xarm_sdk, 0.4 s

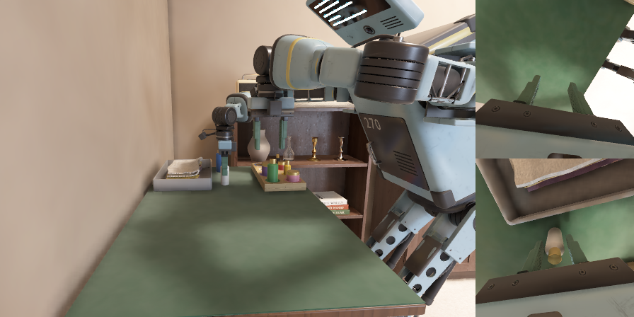R 604 -199 55, 1 0 -100, 0 -100 0, 44. L 498 153 212, 0 -1 -100, -99 -10 0, 55. Base. Camera 643 916 338, -8 -98 -21, -100 8 0
right.set_servo_cartesian([604.1, -198.8, 54.8, -179.9, -0.3, -0.1])
right.set_gripper_position(339)
left.set_servo_cartesian([498.3, 152.7, 212.5, 179.8, -0.3, -84.2])
left.set_gripper_position(427)
base.move(0.0, 0.0, 0.0)

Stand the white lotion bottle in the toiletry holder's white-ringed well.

right.set_servo_cartesian([603.8, -199.6, 54.7, -179.9, -0.4, -0.1])
right.set_gripper_position(293)
left.set_servo_cartesian([498.4, 152.8, 212.0, 179.8, -0.3, -84.2])
base.move(0.1, -0.1, 0.0)
